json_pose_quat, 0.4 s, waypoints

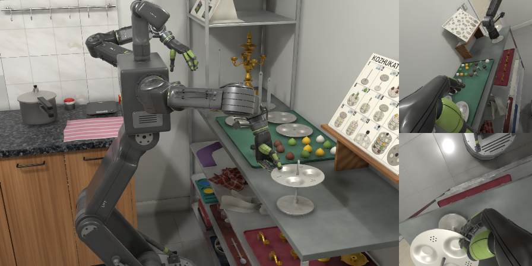R 434 -351 118, 44 -82 -37, -19 31 -93, 0, tips 16 42 122, 24 53 124, 5 54 124, -10 43 56, -22 42 51. L 231 344 313, 12 -11 -99, -72 67 -16, 96, tips 15 12 123, 21 -106 124, 4 -106 125, -13 -107 122, -28 -104 102. Base. Camera -121 -1633 800, 20 91 -37, 98 -22 -1
{"right": {"position": [0.434, -0.351, 0.118], "rotation": [0.132, -0.211, 0.800, -0.546], "gripper": 0.000, "thumb": [0.016, 0.042, 0.122], "index": [0.024, 0.053, 0.124], "middle": [0.005, 0.054, 0.124], "ring": [-0.010, 0.043, 0.056], "little": [-0.022, 0.042, 0.051]}, "left": {"position": [0.231, 0.344, 0.313], "rotation": [0.031, -0.399, 0.913, -0.074], "gripper": 0.096, "thumb": [0.015, 0.012, 0.123], "index": [0.021, -0.106, 0.124], "middle": [0.004, -0.106, 0.125], "ring": [-0.013, -0.107, 0.122], "little": [-0.028, -0.104, 0.102]}, "base": [0.000, 0.000, 0.000]}

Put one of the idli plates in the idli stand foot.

{"right": {"position": [0.433, -0.351, 0.058], "rotation": [0.130, -0.217, 0.801, -0.542], "thumb": [0.019, 0.065, 0.110], "index": [0.021, 0.043, 0.120], "middle": [0.005, 0.045, 0.119]}}
